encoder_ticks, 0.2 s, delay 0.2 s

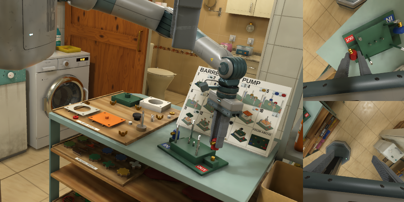R joints 125 58 -98 126 -62 97 -112, 435 -290 496, 0 0 -100, 0 -100 0, 128. L joints 75 36 -97 88 -102 74 -100, 639 219 104, 0 0 -100, -42 91 0, 25. Torso joints 905. Camera 411 -687 530, -1 95 -32, 99 5 11
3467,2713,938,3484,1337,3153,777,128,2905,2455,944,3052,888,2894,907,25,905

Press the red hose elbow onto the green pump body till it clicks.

3466,2713,938,3484,1337,3153,777,128,2878,2447,939,3028,869,2863,893,1,905
